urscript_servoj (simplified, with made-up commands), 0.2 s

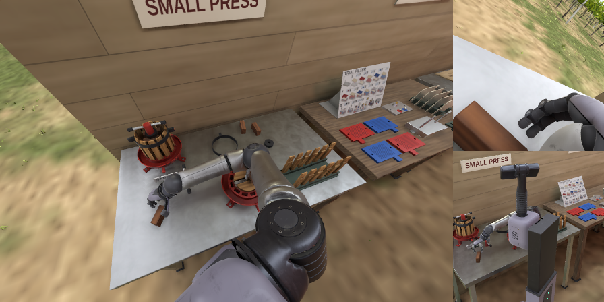R joints 59 40 91 106 -134 -44 43, 451 32 61, -11 14 -98, 80 60 0, 40, tips 13 13 104, 20 65 105, 5 66 105, -8 34 55. Torso joints 845. Base. Head -40 52. Camera 108 -50 711, 47 -39 -79, -64 -77 0
servoj([1.0380, 0.6901, 1.5941, 1.8467, -2.3440, -0.7694, 0.7558])
rq_move(129)
set_thumb([0.013, 0.013, 0.104])
set_index([0.020, 0.065, 0.105])
set_middle([0.005, 0.066, 0.105])
set_ring([-0.008, 0.034, 0.055])
set_torso([0.845])
set_base([0.000, 0.000, 0.0000])
set_head([-0.6971, 0.9088])

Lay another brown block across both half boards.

servoj([1.0106, 0.6738, 1.5779, 1.8052, -2.3757, -0.7324, 0.7572])
rq_move(155)
set_thumb([0.013, 0.018, 0.104])
set_index([0.020, 0.061, 0.105])
set_middle([0.005, 0.061, 0.105])
set_base([0.000, 0.000, 0.0001])
